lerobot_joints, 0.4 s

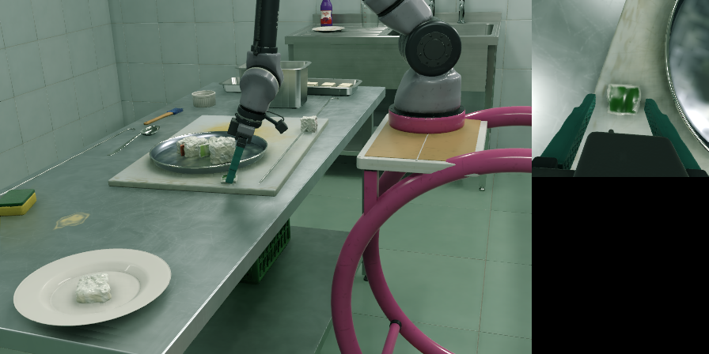R joints -18 39 5 134 22 -16 -10, 667 80 901, 34 11 -93, 30 -95 0, 62. Camera 47 1457 1436, 34 -88 -34, -94 -34 -5
{"j1.pos": -17.8, "j2.pos": 38.5, "j3.pos": 5.0, "j4.pos": 134.0, "j5.pos": 21.8, "j6.pos": -16.2, "j7.pos": -10.3, "grip.pos": 78}

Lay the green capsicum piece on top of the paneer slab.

{"j1.pos": -17.6, "j2.pos": 39.4, "j3.pos": 5.2, "j4.pos": 133.6, "j5.pos": 21.8, "j6.pos": -16.9, "j7.pos": -10.1, "grip.pos": 78}
